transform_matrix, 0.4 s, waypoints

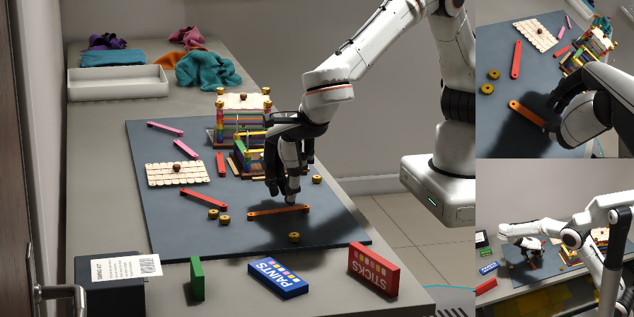R 587 242 61, -1 0 -100, 18 -98 0, 28, tips 21 42 176, 34 91 178, 9 91 178, -14 57 94, -30 55 85. Base. Camera 981 1706 711, -18 -92 -36, -98 20 0
matrix: 0.984 0.179 -0.008 0.587 0.179 -0.984 -0.004 0.242 -0.008 0.002 -1.000 0.061; gripper: 0.028; thumb: 0.021 0.042 0.176; index: 0.034 0.091 0.178; middle: 0.009 0.091 0.178; ring: -0.014 0.057 0.094; little: -0.030 0.055 0.085
base: 0.000 0.000 0.000

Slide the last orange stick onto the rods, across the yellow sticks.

matrix: 0.991 0.130 -0.013 0.590 0.130 -0.991 0.012 0.252 -0.011 -0.014 -1.000 0.052
